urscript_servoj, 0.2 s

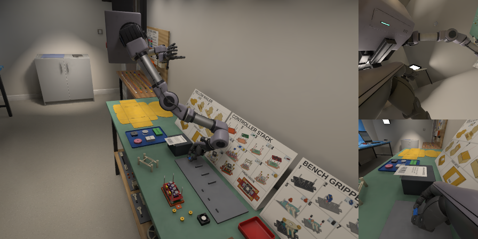R joints 25 22 43 45 -107 -95, 333 -413 31, -53 -9 -85, 0 99 -11, 5, tips 14 33 124, 22 61 125, 5 44 65, -12 41 57, -27 39 53. L joints -11 53 138 158 -36 -166, 359 107 497, 74 -64 18, 66 65 -39, 96, tips 15 12 123, 26 -105 124, 5 -106 125, -16 -106 122, -40 -102 103. Torso joints 619. Base. Camera 7 -1305 727, 24 87 -44, 97 -23 7
servoj([0.4445, 0.3907, 0.7523, 0.7785, -1.8682, -1.6571]) # right
rq_move(243) # right
set_thumb([0.014, 0.033, 0.124]) # right
set_index([0.022, 0.061, 0.125]) # right
set_middle([0.005, 0.044, 0.065]) # right
set_ring([-0.012, 0.041, 0.057]) # right
set_little([-0.027, 0.039, 0.053]) # right
servoj([-0.1926, 0.9183, 2.4154, 2.7589, -0.6350, -2.9001]) # left
rq_move(0) # left
set_thumb([0.015, 0.012, 0.123]) # left
set_index([0.026, -0.105, 0.124]) # left
set_middle([0.005, -0.106, 0.125]) # left
set_ring([-0.016, -0.106, 0.122]) # left
set_little([-0.040, -0.102, 0.103]) # left
set_torso([0.619])
set_base([0.000, 0.000, 0.0000])

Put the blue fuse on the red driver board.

servoj([0.4330, 0.4069, 0.7728, 0.7710, -1.8683, -1.6186]) # right
rq_move(255) # right
set_thumb([0.017, 0.044, 0.121]) # right
set_index([0.021, 0.050, 0.122]) # right
set_middle([0.005, 0.045, 0.063]) # right
set_ring([-0.011, 0.041, 0.057]) # right
set_little([-0.027, 0.039, 0.052]) # right
set_base([0.000, 0.000, -0.0004])
